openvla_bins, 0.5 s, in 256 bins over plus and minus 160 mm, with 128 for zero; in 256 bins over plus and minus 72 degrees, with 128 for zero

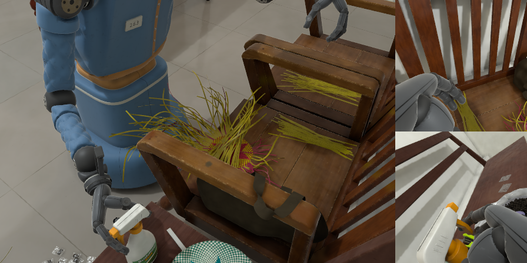R -143 224 763, 89 44 -10, -42 73 -55, 53, tips 17 0 124, 28 95 125, 6 44 73, -13 40 65. L 364 -302 1012, -47 79 39, -79 -58 21, 60, tips 17 -9 124, 27 -85 125, 6 -85 125, -16 -85 121. Camera 859, 0 -71 -71

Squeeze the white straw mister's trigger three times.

128 128 128 128 128 128 139 128 130 128 128 124 128 128 128 129 128 128 129 128 128 128 128 128 128 159 128 128 128 128 128 128 128 128 128 128 128 128
